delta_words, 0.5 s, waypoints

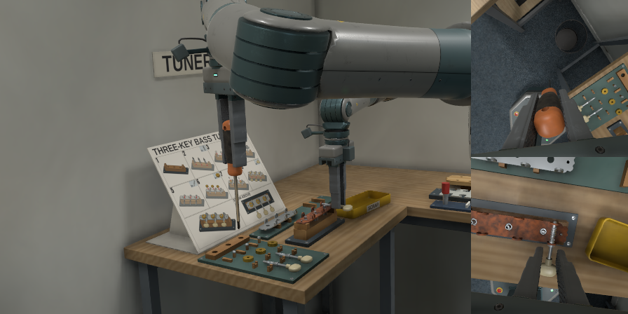R 260 404 1365, 1 100 0, 59 0 81, 22. L -13 176 914, 1 100 0, -44 0 90, 33. Base. Camera 475, -1 19 98, 100 6 0

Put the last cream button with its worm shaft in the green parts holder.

R down 5 tipaway 0 L near 1 close 10 B500499500
